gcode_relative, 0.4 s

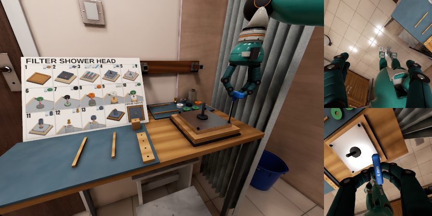R 206 -525 153, 2 1 -100, -85 -52 -3, 10, tips 0 -14 145, 12 13 146, -12 15 146. L 342 184 389, 0 0 -100, 0 -100 0, 126, tips 0 75 145, 12 -74 147, -12 -74 147. Base. Head -52 22. Camera 165 -73 250, 58 -73 -37, -78 -62 0

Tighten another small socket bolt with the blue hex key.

T1 G91 G1 X0.7 Y0.0 Z6.3 A-0.4 B-0.1 C13.2 S0.0
